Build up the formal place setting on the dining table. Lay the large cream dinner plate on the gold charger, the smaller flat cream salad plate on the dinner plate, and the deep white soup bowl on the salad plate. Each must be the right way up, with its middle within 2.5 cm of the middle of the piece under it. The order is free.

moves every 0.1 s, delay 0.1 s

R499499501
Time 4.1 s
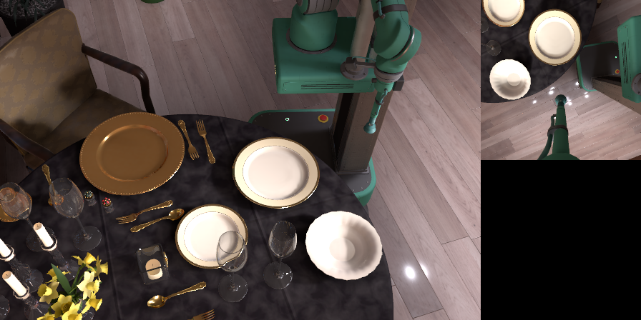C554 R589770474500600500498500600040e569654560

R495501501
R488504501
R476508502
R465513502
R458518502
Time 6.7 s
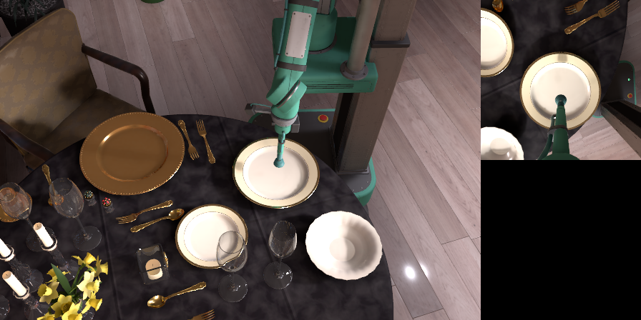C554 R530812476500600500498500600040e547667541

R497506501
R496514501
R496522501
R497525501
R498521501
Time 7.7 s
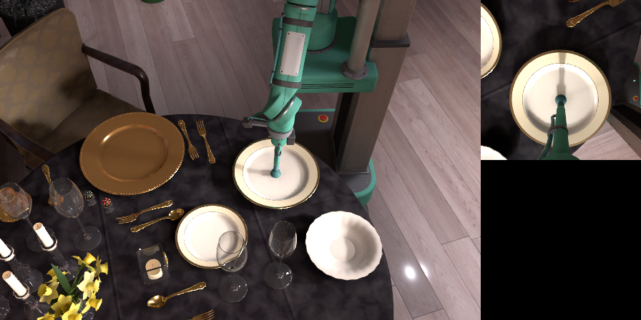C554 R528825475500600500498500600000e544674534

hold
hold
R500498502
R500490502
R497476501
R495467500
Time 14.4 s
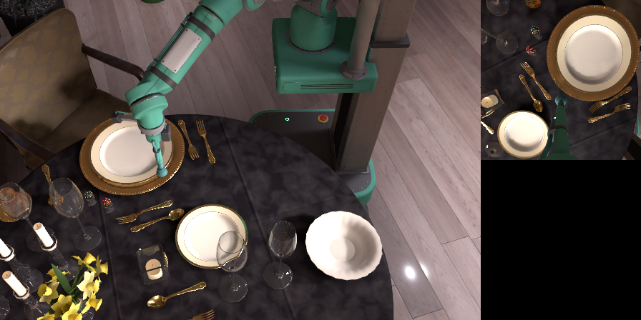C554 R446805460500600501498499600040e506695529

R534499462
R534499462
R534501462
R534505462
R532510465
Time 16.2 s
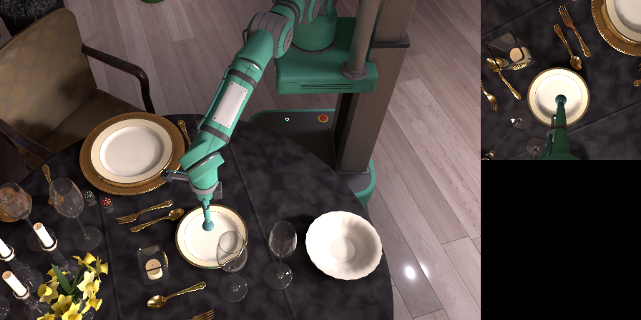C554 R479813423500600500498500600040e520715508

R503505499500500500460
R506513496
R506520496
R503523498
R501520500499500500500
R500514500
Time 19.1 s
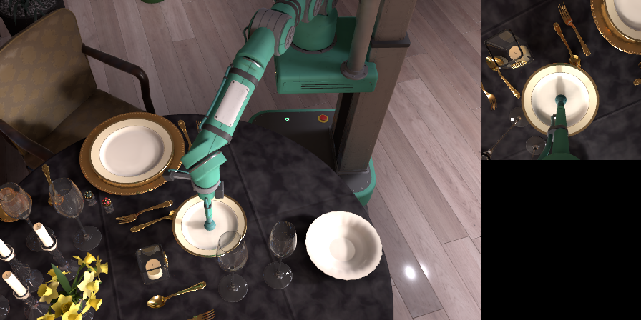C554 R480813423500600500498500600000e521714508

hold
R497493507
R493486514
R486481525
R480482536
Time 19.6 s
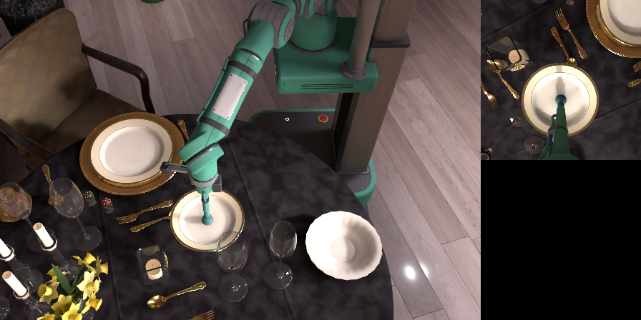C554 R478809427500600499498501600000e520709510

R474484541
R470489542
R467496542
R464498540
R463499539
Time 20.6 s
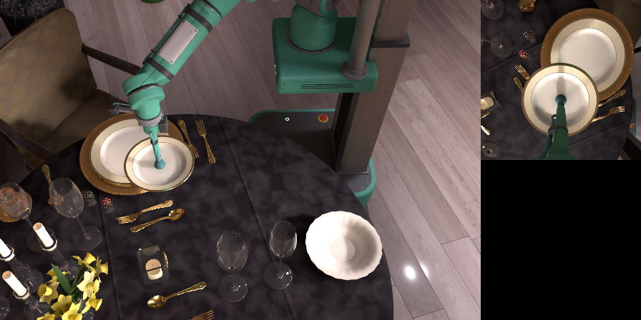C554 R440804471500600499498501600000e504692534

R461502536
R462506537
R465514536
R470520533
R480526523
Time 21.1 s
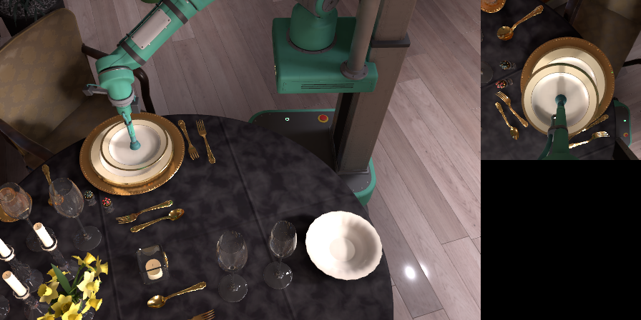C554 R420809491500600500498500600000e493696543

R489527512
R496524505
R498516501
R500510500
R500506500
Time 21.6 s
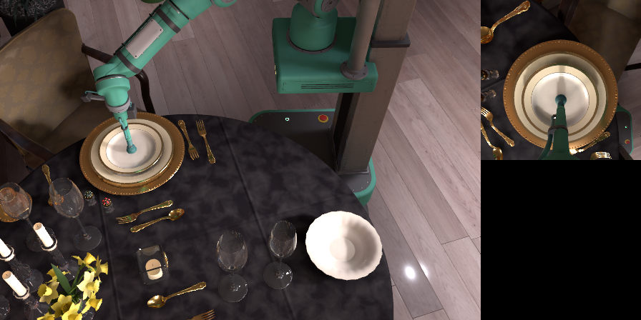C554 R415822496500600500498500600000e487703544

R500503500
R500504501500500500530
hold
R501504501
hold
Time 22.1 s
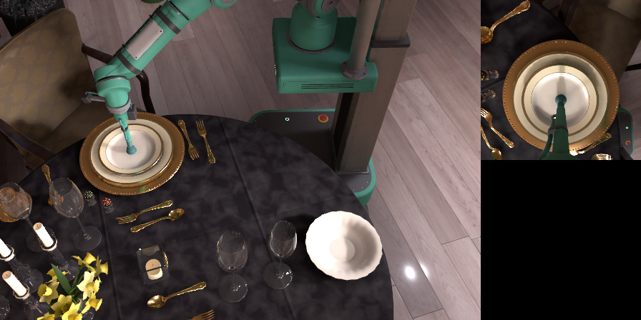C554 R415822496500600500498500600000e487704544

hold
hold
hold
hold
R501490501
R502480500
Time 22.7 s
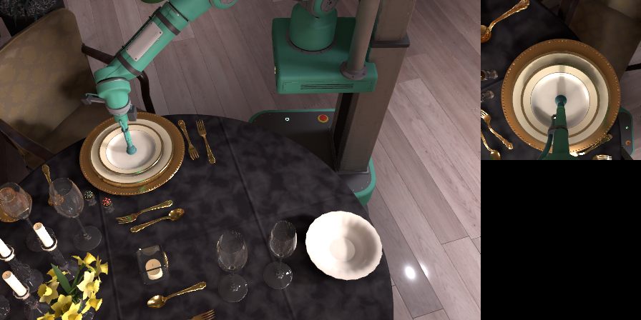C554 R415823496500600500498500600040e487704544

R508467496
R518461492
R530465485
R540477480
R546486477
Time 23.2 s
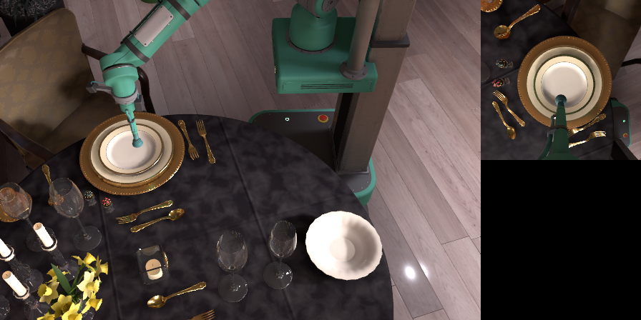C554 R425807490499600500498500600040e495693544

R548492476
R548497476
R547498476
R547498476
R548498475
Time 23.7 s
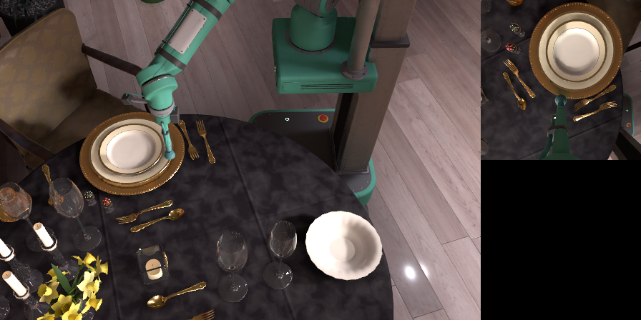C554 R451804476499600500498500600040e509683539

R548499475
R548499475
R548499476
R547499476
R547499476
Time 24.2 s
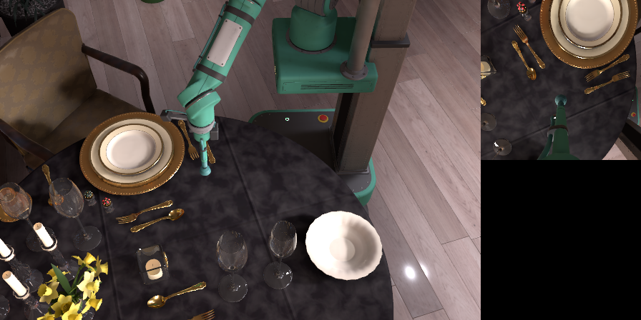C554 R478804462499600500498500600040e522680533

R548499475
R548498475
R547499476
R547499476
R547499475
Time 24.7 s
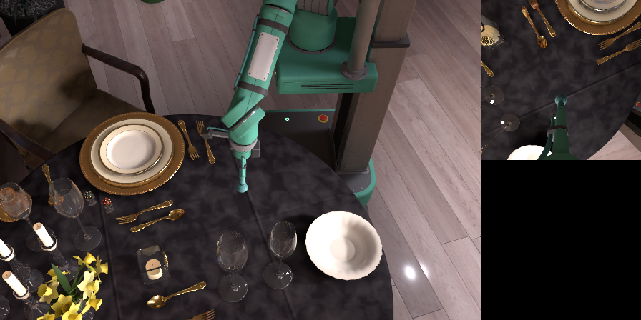C554 R505804448499600500498500600040e534680527

R547499475
R547498476
R547499476
R547499475
R547499475
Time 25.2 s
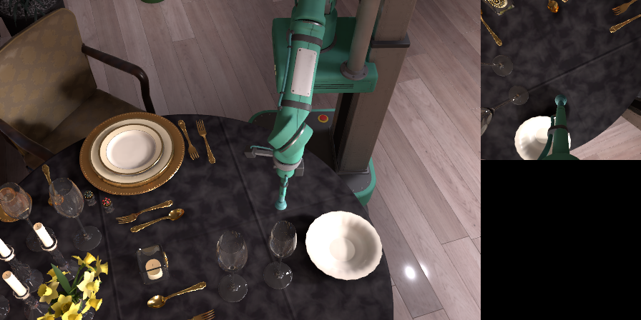C554 R532804433499600500498500600040e546684519

R547499476
R547501476
R546504476
R544509477
R539513479
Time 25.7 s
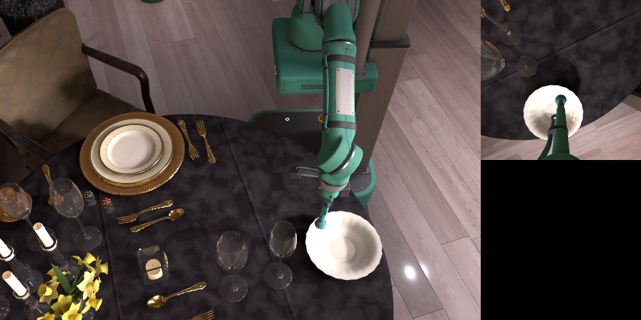C554 R558806419499600501498499600040e559694510

R528515486
R516513492
R507506497
hold
hold
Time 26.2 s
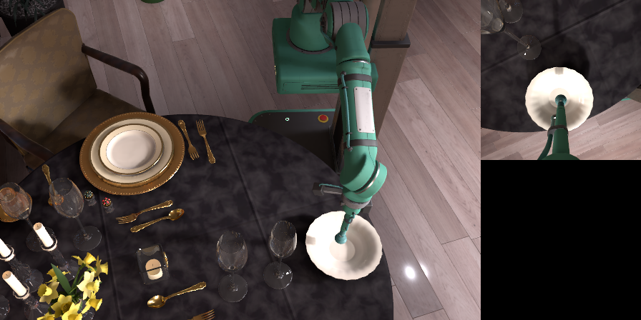C554 R569812413499600500498500600040e565704504

Re500497497
hold
hold
R503506499500500500460
R506513497
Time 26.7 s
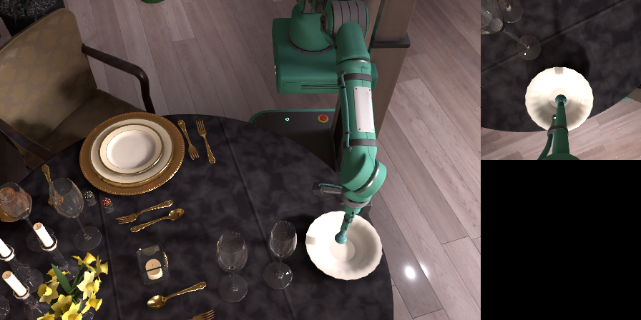C554 R569813413500600500498500600040e565703504

R506521497
R504523498
R502520500
R500514500
R499509501
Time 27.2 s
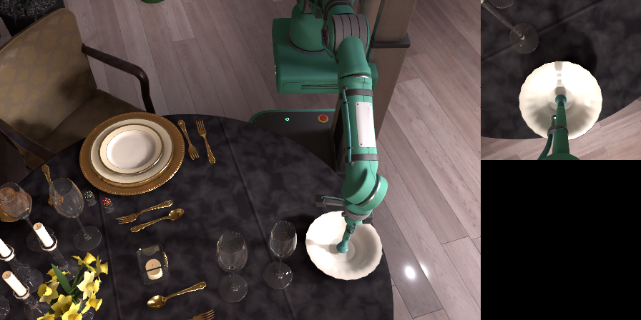C554 R572824411500600501498499600000e567711501

R499506501
R499504501
hold
hold
R499497501
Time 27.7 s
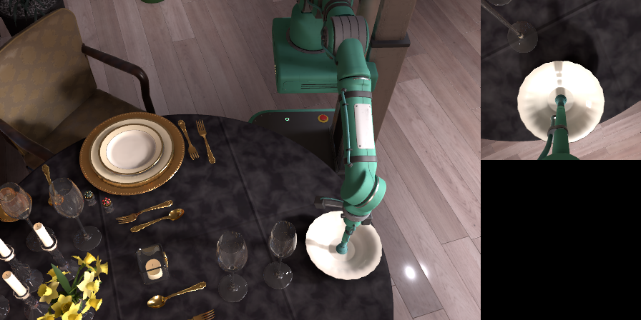C554 R572826412500600500498500600000e567712500

R499489501
R498476501
R497468502
R496472505
R496481505
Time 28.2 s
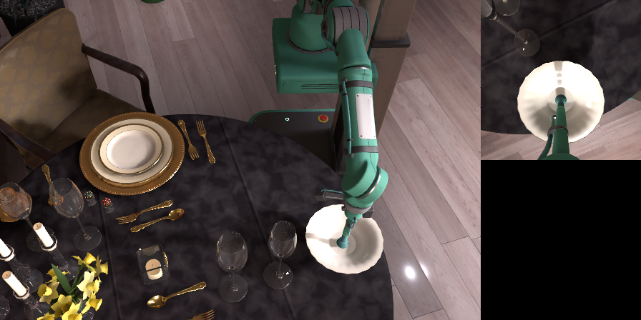C554 R571816413500600500498500600000e566707502

R497490503
hold
hold
hold
R496492505
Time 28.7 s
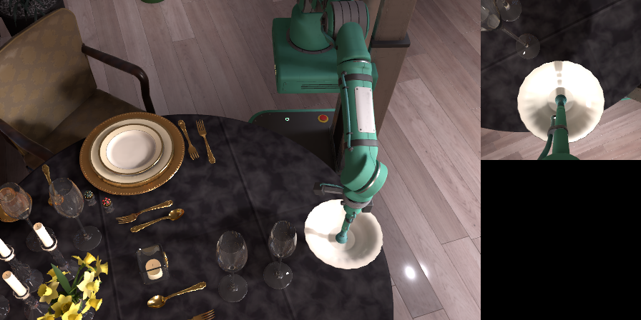C554 R570813414500600500498500600000e566704504

R490486511
R481481520
R473482529
R467483533
R463489534
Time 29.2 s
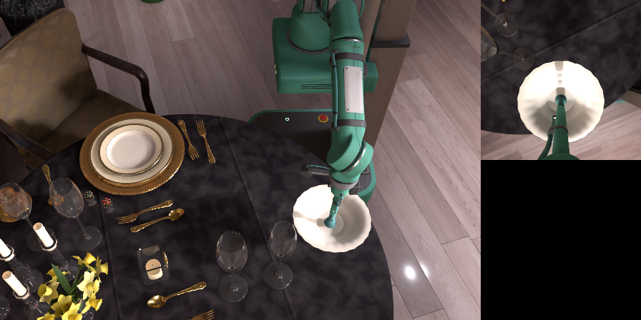C554 R560806424500600499498501600000e562692511

R460494533
R458497532
R457498530
R456499528
R455498526
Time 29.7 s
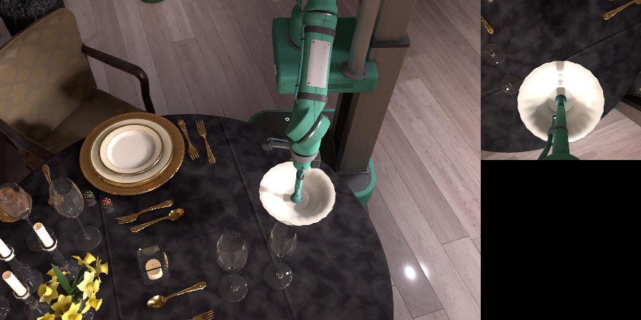C554 R537804441500600500498500600000e551679523

R455498526
R454498524
R453499522
R452499521
R452499521
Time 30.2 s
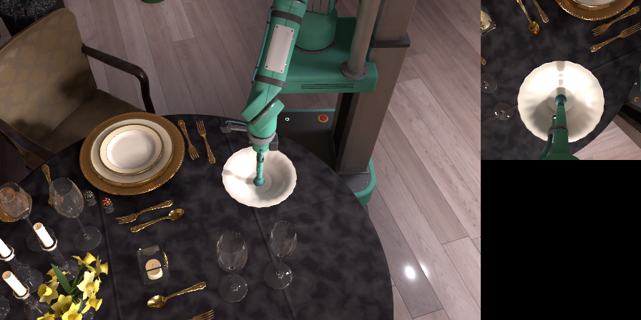C554 R512804455500600500498500600000e540675531

R452498519
R452498518
R451499518
R451499518
R451498518
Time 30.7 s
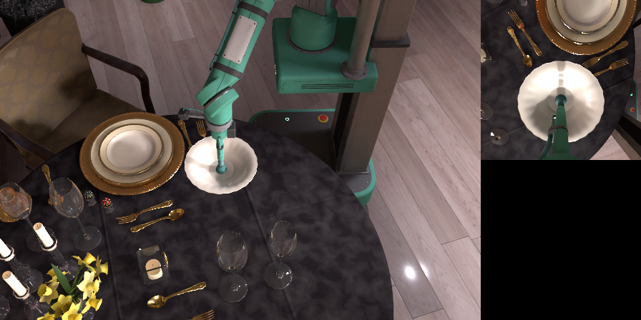C554 R485804466500600500497500600000e528676535

R451498518
R451498518
R451499518
R451499518
R452498518
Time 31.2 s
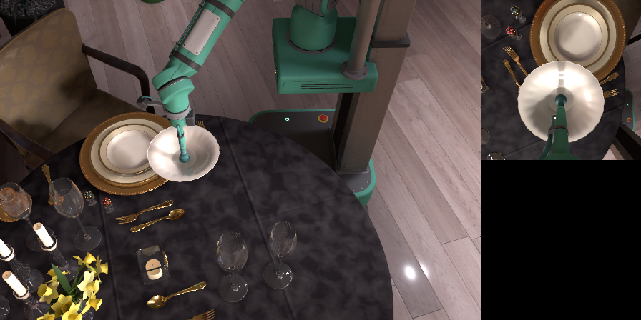C554 R457804476500600500498500600000e514680538

R452498519
R452500520
R453502522
R453505522
R456511522
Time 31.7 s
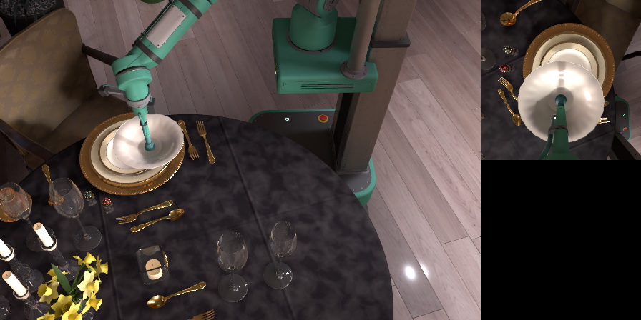C554 R430805487500600500498500600000e500688542

R461518521
R473523515
R486525508
R494521503
R498514500
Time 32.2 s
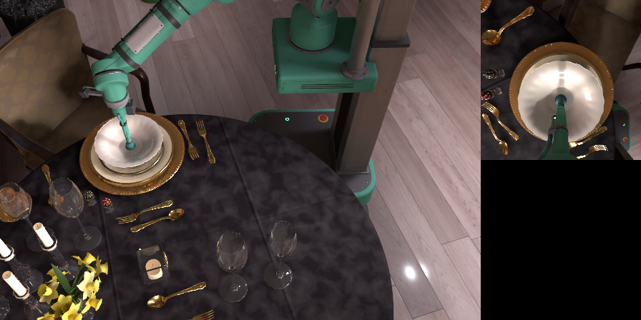C554 R415817495500600500498500600000e489701544

R500510500
R500506500
R500502500
R501503501500500500530
R501503501
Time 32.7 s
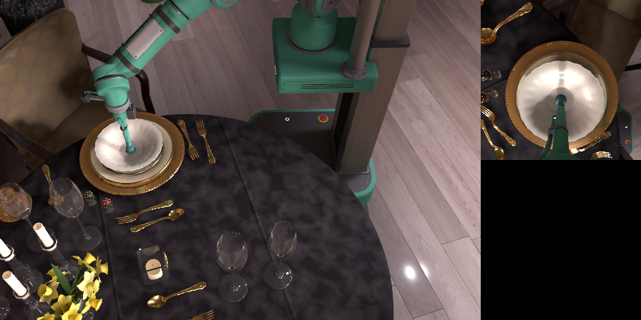C554 R415821495500600500498500600000e488704543

hold
hold
hold
hold
hold
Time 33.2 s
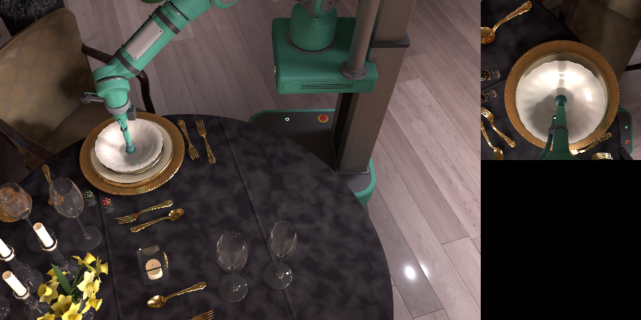C554 R415822495500600500498500600040e488704544

hold
hold
hold
R502499501
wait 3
R501492501
R501483502
R502471502
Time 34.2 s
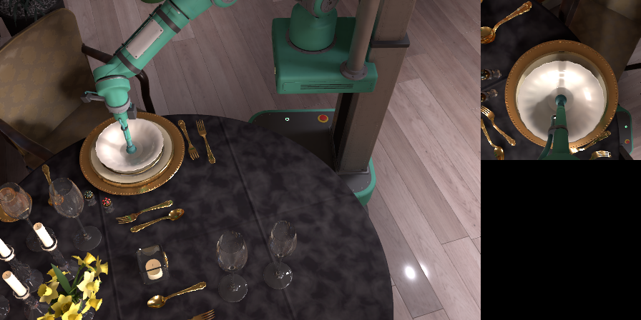C554 R415820495500600500498500600040e488703544

R503463503
R505456504
R508454506
R512456508
R514462509
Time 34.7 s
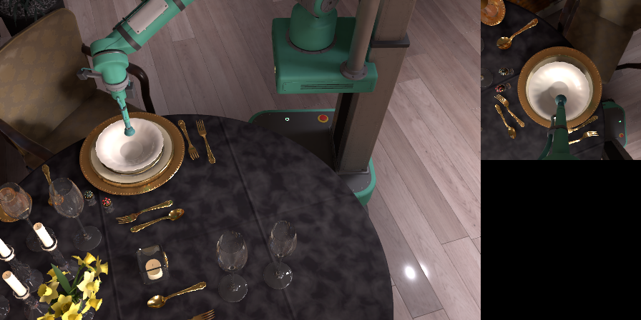C554 R418798497499600500498500600040e493691547

R512473508500500499500
R509483507
R505492504
hold
R501499501
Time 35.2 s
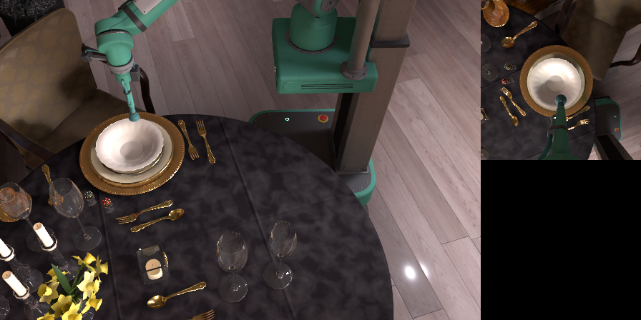C554 R423788500500600500498500600040e499681551

hold
hold
hold
hold
hold
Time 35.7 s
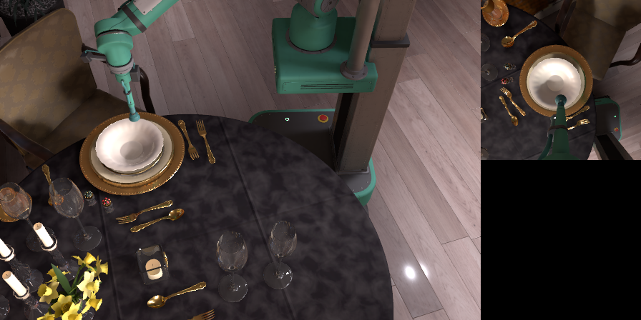C554 R423788500500600500498500600040e499682551

hold
hold
hold
hold
hold
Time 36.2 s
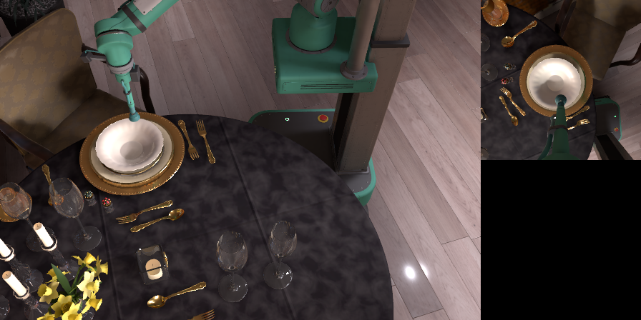C554 R423788500500600500498500600040e499682551

done
